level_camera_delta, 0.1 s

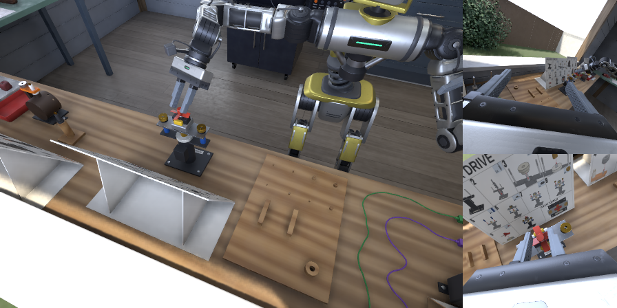R -148 472 565, -40 77 -50, -78 0 62, 31. L 499 352 418, -91 7 -41, -41 -10 91, 110. Base. Camera 716, 0 77 64, 100 0 0

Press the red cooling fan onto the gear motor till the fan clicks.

R503480503499500501529 L500500500
